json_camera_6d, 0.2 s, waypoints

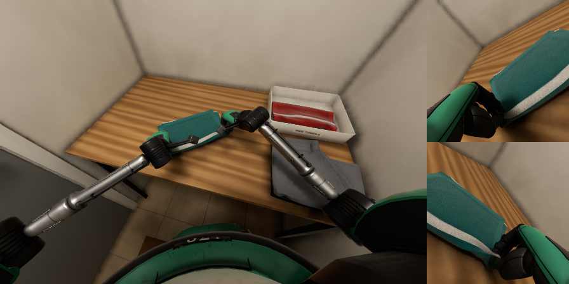R 58 -51 630, -5 49 87, -40 -81 43, 0, tips 18 43 123, 21 60 127, 4 56 126, -12 50 122, -27 51 109. L -178 30 572, -6 48 87, 37 82 -43, 0, tips 15 -46 122, 21 -58 126, 4 -55 125, -13 -50 121, -28 -52 109. Base. Head -7 49. Camera 529, -1 -60 -80
{"right": {"position": [0.058, -0.051, 0.630], "rotation": [-0.915, 0.324, -0.240, -0.400, -0.809, 0.431], "gripper": 0.000, "thumb": [0.018, 0.043, 0.123], "index": [0.021, 0.060, 0.127], "middle": [0.004, 0.056, 0.126], "ring": [-0.012, 0.050, 0.122], "little": [-0.027, 0.051, 0.109]}, "left": {"position": [-0.178, 0.030, 0.572], "rotation": [0.926, -0.299, 0.228, 0.372, 0.823, -0.430], "gripper": 0.000, "thumb": [0.015, -0.046, 0.122], "index": [0.021, -0.058, 0.126], "middle": [0.004, -0.055, 0.125], "ring": [-0.013, -0.050, 0.121], "little": [-0.028, -0.052, 0.109]}, "base": [0.000, 0.000, 0.000], "head": [-0.119, 0.851]}

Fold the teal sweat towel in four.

{"right": {"position": [0.059, -0.045, 0.627], "rotation": [-0.921, 0.311, -0.234, -0.385, -0.811, 0.440], "gripper": 0.000, "thumb": [0.021, 0.079, 0.102], "index": [0.020, 0.033, 0.114], "middle": [0.005, 0.044, 0.120], "ring": [-0.012, 0.050, 0.122], "little": [-0.027, 0.051, 0.109]}, "left": {"position": [-0.180, 0.030, 0.574], "rotation": [0.936, -0.280, 0.214, 0.348, 0.831, -0.434], "gripper": 0.000, "thumb": [0.020, -0.077, 0.102], "index": [0.020, -0.034, 0.114], "middle": [0.005, -0.044, 0.120], "ring": [-0.013, -0.050, 0.121], "little": [-0.028, -0.052, 0.109]}, "base": [0.000, 0.000, 0.000], "head": [-0.119, 0.852]}
